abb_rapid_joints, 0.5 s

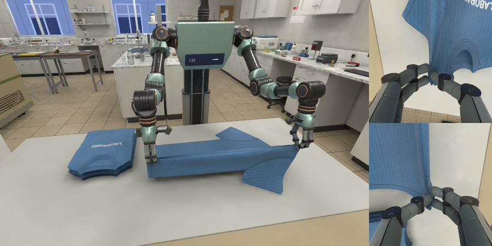R joints 38 11 72 10 -101 -3, 629 -320 952, 14 0 -99, 99 0 14, 0, tips 0 -6 143, 12 8 145, -12 8 145. L joints 38 8 72 7 -102 -3, 630 301 952, 14 0 -99, -99 0 -14, 0, tips 0 8 143, 12 -9 145, -12 -9 145. Torso joints 792. Base. Camera 1187 -268 1412, -87 12 -48, 14 99 -1
T_ROB_R: MoveAbsJ [37.5,10.7,71.6,9.7,-101.2,-3.3], vmax, fine, tool0;
T_ROB_R: g_MoveTo 0.0;
T_ROB_R: Set_thumb [0.0,-6.2,142.5];
T_ROB_R: Set_index [11.5,8.3,145.1];
T_ROB_R: Set_middle [-11.5,8.3,144.5];
T_ROB_L: MoveAbsJ [37.7,8.1,71.8,7.2,-101.7,-2.8], vmax, fine, tool0;
T_ROB_L: g_MoveTo 0.0;
T_ROB_L: Set_thumb [0.0,8.0,142.9];
T_ROB_L: Set_index [11.5,-9.2,145.1];
T_ROB_L: Set_middle [-11.5,-8.6,145.4];
Set_torso [791.9];
Set_base [0.0,0.0,0.0];

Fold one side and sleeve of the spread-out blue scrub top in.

T_ROB_R: MoveAbsJ [37.9,11.0,72.7,10.2,-101.2,-3.1], vmax, fine, tool0;
T_ROB_R: Set_thumb [0.0,9.6,133.8];
T_ROB_R: Set_index [11.5,-5.3,139.0];
T_ROB_R: Set_middle [-11.5,-4.2,138.6];
T_ROB_L: MoveAbsJ [38.2,8.3,72.9,7.3,-101.9,-2.7], vmax, fine, tool0;
T_ROB_L: Set_thumb [0.0,-9.0,133.8];
T_ROB_L: Set_index [11.5,4.8,138.7];
T_ROB_L: Set_middle [-11.5,5.9,139.1];
